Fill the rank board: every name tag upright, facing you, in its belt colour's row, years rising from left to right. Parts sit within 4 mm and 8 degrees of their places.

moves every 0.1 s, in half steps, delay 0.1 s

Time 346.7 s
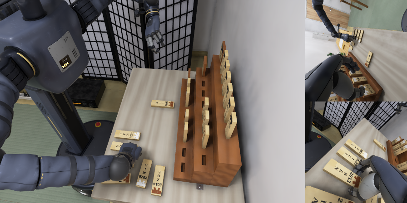C549 R468695336499600502513499599031t515523624i523569625m506570625r491540565l479539558e405602289 L502649458548584476545500589044t515483624i524424625m507424625r491460566l479461559e440615549

R496502497500500498500r500500497l501500497
R496494499499500494500t503531489i498484495m500485494r500500497e502506500
R500480502498500488500l500500498e492504497
R505458511497500479500r499500497l500500498e479496493
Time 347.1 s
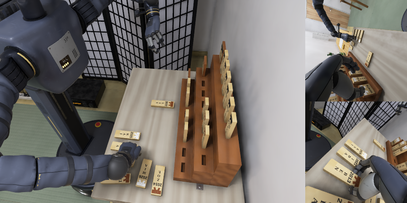C549 R468693336504600501513499599030t515524624i523569625m507569625r491540561l479539555e402602287 L502649458548584476545500589044t515483624i524424625m507424625r491460566l479461559e440615549

R513440522496500471500e478488495
R528432534496500467500m499485495r500501497l500501498e490480499
R538430544495500465500
R546434549495500465500
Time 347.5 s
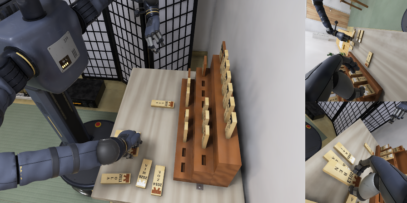C549 R475678344528596497512499599030t515524624i523569625m507569625r490541558l479540553e395599286 L502649458548584476545500589044t515483624i524424625m507424625r491460566l479461559e440615549

R549442553497500465500r499501498l500501498
R551444555497500465500
R553448556495500465500
R555452558495502465500r500502499l500501499
